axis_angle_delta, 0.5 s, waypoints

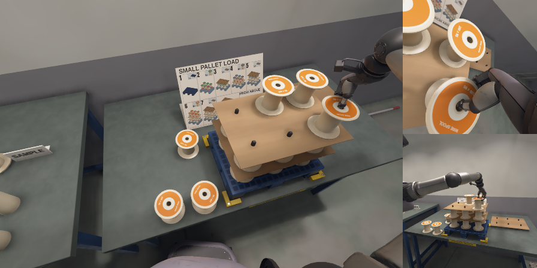R 542 -382 349, -36 5 -93, 89 -29 -35, 19, tips 12 14 105, 17 47 106, 3 43 104, -10 41 102. Base. Camera 122 3 756, 57 4 -82, 7 -100 0

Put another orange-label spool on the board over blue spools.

position: 0.6 -0.3 0.0; rotation: 0.54 0.83 -0.16 0.2; gripper: 3.1; thumb: 0.0 -0.7 0.0; index: 0.0 0.9 0.0; middle: 0.0 0.9 0.1; ring: 0.0 1.0 0.0
